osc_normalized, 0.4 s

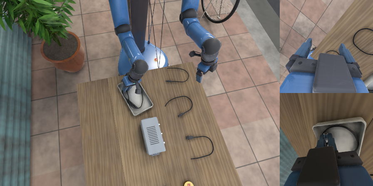R 487 -333 27, 0 -39 -92, -6 92 -39, 16. L 610 110 112, 23 22 -95, 32 -94 -14, 94. Camera 801 -405 852, -29 16 -94, 40 92 3

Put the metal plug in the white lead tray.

[-0.004, 0.003, 0.023, -0.007, -0.012, 0.000, 0.49, 0.000, 0.000, 0.000, 0.000, 0.000, 0.000, -1.00]
